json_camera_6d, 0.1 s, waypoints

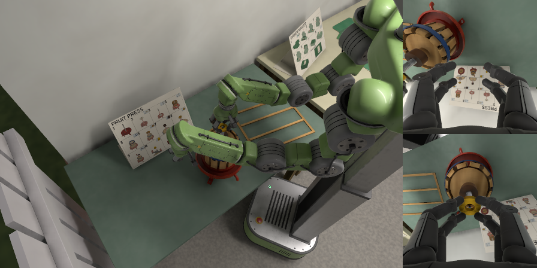R 90 -35 1149, -3 50 87, -93 30 -20, 20, tips 19 -18 146, 18 18 145, -18 16 146, -18 -16 146. L -62 69 1101, 1 26 97, -88 46 -11, 51, tips 18 33 146, 18 -33 146, -18 -34 146, -18 33 146. Base. Camera 1220, 0 -56 -83
{"right": {"position": [0.090, -0.035, 1.149], "rotation": [0.363, 0.814, -0.453, -0.931, 0.301, -0.205], "gripper": 0.020, "thumb": [0.019, -0.018, 0.146], "index": [0.018, 0.018, 0.145], "middle": [-0.018, 0.016, 0.146], "ring": [-0.018, -0.016, 0.146]}, "left": {"position": [-0.062, 0.069, 1.101], "rotation": [0.473, 0.850, -0.232, -0.881, 0.459, -0.114], "gripper": 0.051, "thumb": [0.018, 0.033, 0.146], "index": [0.018, -0.033, 0.146], "middle": [-0.018, -0.034, 0.146], "ring": [-0.018, 0.033, 0.146]}, "base": [0.000, 0.000, 0.000]}

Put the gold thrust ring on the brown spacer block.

{"right": {"position": [0.092, -0.036, 1.148], "rotation": [0.360, 0.844, -0.398, -0.931, 0.300, -0.207], "gripper": 0.005, "thumb": [0.018, -0.008, 0.142], "index": [0.020, 0.004, 0.140], "middle": [-0.017, 0.004, 0.141], "ring": [-0.016, -0.004, 0.141]}, "left": {"position": [-0.062, 0.069, 1.101], "rotation": [0.473, 0.850, -0.232, -0.881, 0.459, -0.115], "gripper": 0.051, "thumb": [0.018, 0.033, 0.146], "index": [0.018, -0.034, 0.146], "middle": [-0.018, -0.035, 0.146], "ring": [-0.018, 0.035, 0.146]}, "base": [0.000, 0.000, 0.000]}
